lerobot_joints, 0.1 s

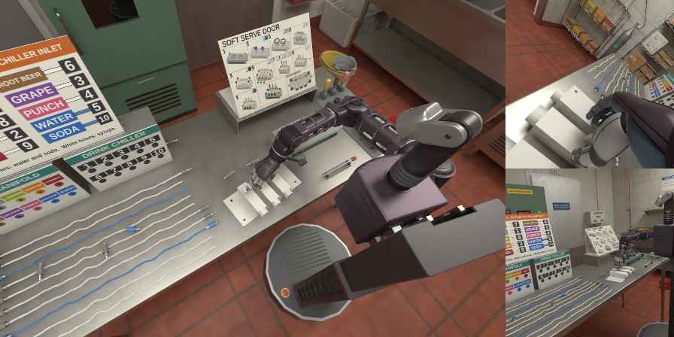R joints 82 -6 -91 102 85 -55 -4, 270 240 912, 0 -1 -100, -37 93 0, 47, tips 12 10 105, 17 69 105, 4 69 105, -10 69 103, -23 71 92. Torso joints 618. Base. Camera -108 435 1703, 48 -18 -86, -29 -96 4
{"j1.pos": 81.6, "j2.pos": -5.9, "j3.pos": -90.5, "j4.pos": 102.3, "j5.pos": 84.7, "j6.pos": -55.5, "j7.pos": -4.3, "grip.pos": 58, "thumb_x.pos": 12.4, "thumb_y.pos": 9.5, "thumb_z.pos": 104.5, "index_x.pos": 17.3, "index_y.pos": 68.8, "index_z.pos": 105.3, "middle_x.pos": 3.7, "middle_y.pos": 69.3, "middle_z.pos": 105.4, "ring_x.pos": -10.4, "ring_y.pos": 69.4, "ring_z.pos": 102.5, "little_x.pos": -23.3, "little_y.pos": 71.1, "little_z.pos": 91.8, "t1.pos": 618.2, "forward.pos": 0.0, "left.pos": 0.0, "turn_left.pos": 0.0}

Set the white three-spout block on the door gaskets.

{"j1.pos": 79.8, "j2.pos": -6.0, "j3.pos": -92.0, "j4.pos": 101.2, "j5.pos": 83.6, "j6.pos": -54.4, "j7.pos": -5.8, "grip.pos": 58, "thumb_x.pos": 12.5, "thumb_y.pos": 9.2, "thumb_z.pos": 104.5, "index_x.pos": 17.3, "index_y.pos": 68.7, "index_z.pos": 105.3, "middle_x.pos": 3.7, "middle_y.pos": 69.4, "middle_z.pos": 105.4, "ring_x.pos": -10.4, "ring_y.pos": 69.2, "ring_z.pos": 102.5, "little_x.pos": -23.5, "little_y.pos": 71.5, "little_z.pos": 91.4, "t1.pos": 618.2, "forward.pos": 0.0, "left.pos": -0.2, "turn_left.pos": 0.0}
